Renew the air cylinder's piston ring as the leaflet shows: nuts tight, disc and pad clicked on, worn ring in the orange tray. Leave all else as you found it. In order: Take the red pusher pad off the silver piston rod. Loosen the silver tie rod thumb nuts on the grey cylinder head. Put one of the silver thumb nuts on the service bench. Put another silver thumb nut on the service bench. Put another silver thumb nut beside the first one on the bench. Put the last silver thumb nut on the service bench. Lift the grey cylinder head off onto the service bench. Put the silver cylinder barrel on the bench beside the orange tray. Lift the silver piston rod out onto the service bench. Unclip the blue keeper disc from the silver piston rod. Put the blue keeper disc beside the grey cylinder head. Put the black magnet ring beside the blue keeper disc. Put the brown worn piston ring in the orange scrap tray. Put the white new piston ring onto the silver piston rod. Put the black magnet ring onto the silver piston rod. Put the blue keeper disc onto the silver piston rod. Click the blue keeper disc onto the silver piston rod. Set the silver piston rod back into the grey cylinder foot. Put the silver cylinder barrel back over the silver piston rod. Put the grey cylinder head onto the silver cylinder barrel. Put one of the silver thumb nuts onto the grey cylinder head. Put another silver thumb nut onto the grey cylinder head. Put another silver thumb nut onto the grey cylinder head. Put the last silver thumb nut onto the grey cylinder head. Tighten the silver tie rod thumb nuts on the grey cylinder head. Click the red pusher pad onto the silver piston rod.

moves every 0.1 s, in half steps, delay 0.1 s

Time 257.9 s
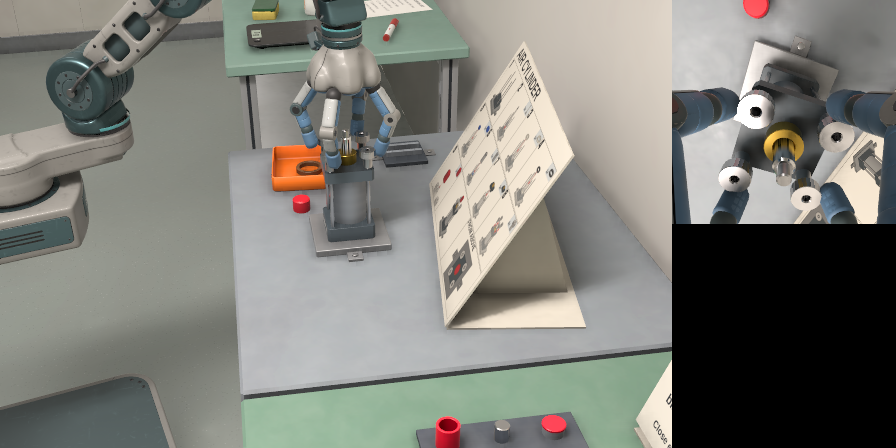C531 R496651566500600500593500462090t500444657i553500657m500553657r445500658e436594597

R499500498500606500500t500503500i497500500m500495500r507500500
R498502496500568500500t500494500i506500500m500502500r498500500
R499500498500516500500t500489500i510500500m500507500r492500500
R501500502500464500500m500509500r490500500
R501500502500426500500t500508500i492500500m500493500r507500500e496500502
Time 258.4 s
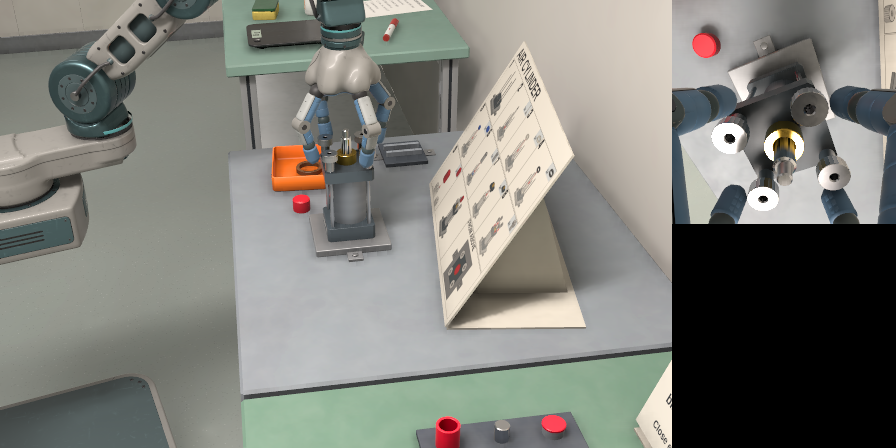C531 R496651566500600500553500415101t500439658i560500657m500559658r441500658e438594596

R500500500500406500500t500512500i488500500m500488500r511500500
R500500500500406500500t500512500i488500500m500494500
R500500500500436500500t500501500i498500500m500497500r504500500
R500500500500478500500t500503499i493500499m500492499r508500499
R501500502500534500500t500511498i483500497m500481497r518500497
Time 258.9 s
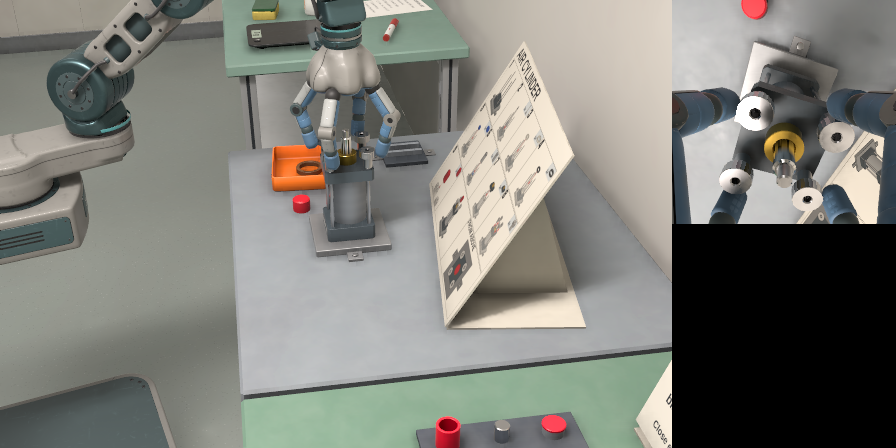C531 R496651566500600500595500469092t500445658i554500658m500557658r444500658e437595597

R501498502500580500500t500515498i480500496m500478496r520500496
R500500500500604500500t500511499i486500498m500486498r515500498
R498500496500606500500t500503500i498500500m500496500r508500500
R496500495500570500500t500494500i508500500m500503500r500500499
R496500497500518500500t500489500i511500500m500507500r493500500
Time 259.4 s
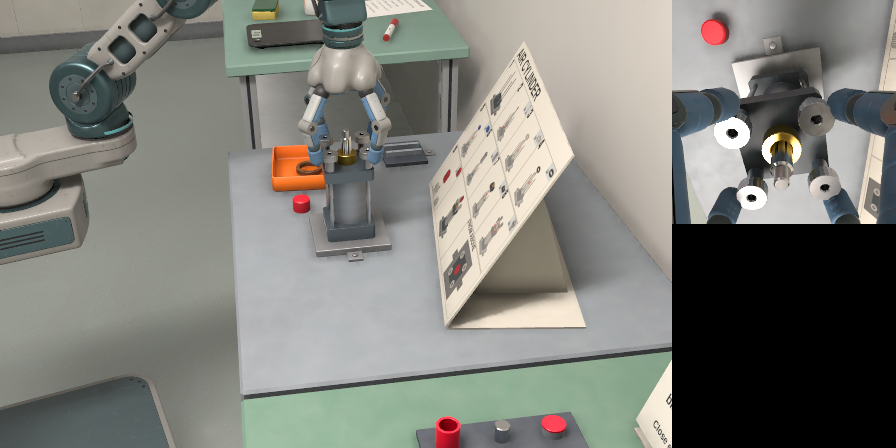C531 R496651566500600500561500420092t500446657i554500657m500558658r442500658e439594596

R500500500500464500500i511500500
R501500502500426500500t500508500i493500500m500493500r507500500
R501500502500406500500t500512500i488500500m500489500r512500500
R499498503500408500500t500512500m500489500
R500498500500438500500t500501500i499500500m500497500r504500500
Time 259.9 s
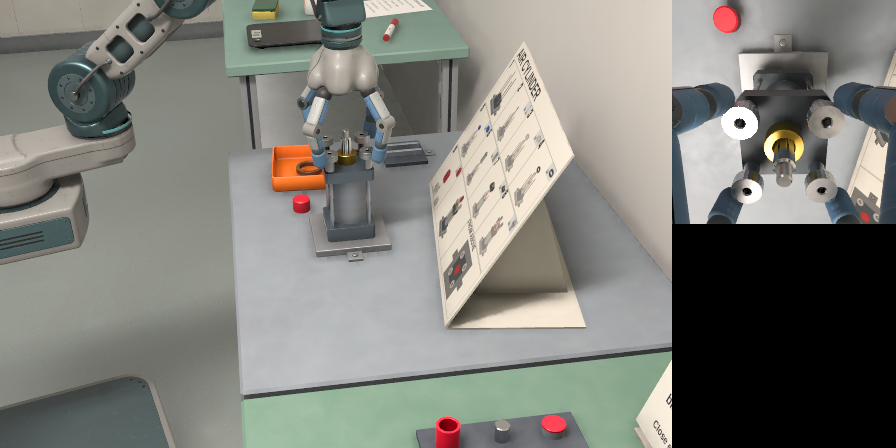C531 R496651566500600500584500445100t500441658i559500658m500560658r439500658e437595597

R502500499500478500500t500503499i495500499m500493499r509500499
R501500502500534500500t500506499i490500498m500488498r513500498
R500500500500580500500t500515498i479500496m500479496r521500496
R498500501500604500500t500511499i486500498m500486498r515500498
R499500498500604500500t500503500i497500500m500495500r507500500
